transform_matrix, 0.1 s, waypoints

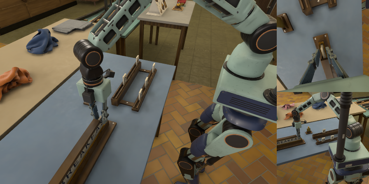R 471 389 102, 1 1 -100, -99 -16 -1, 26. Base. Camera 149 693 612, 34 -67 -66, -88 -47 2
matrix: 0.165 -0.986 0.008 0.471 -0.986 -0.164 0.006 0.389 -0.005 -0.009 -1.000 0.102; gripper: 0.026
base: 0.000 0.000 0.000

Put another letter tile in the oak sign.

matrix: 0.157 -0.988 0.009 0.471 -0.988 -0.157 0.006 0.387 -0.005 -0.010 -1.000 0.105
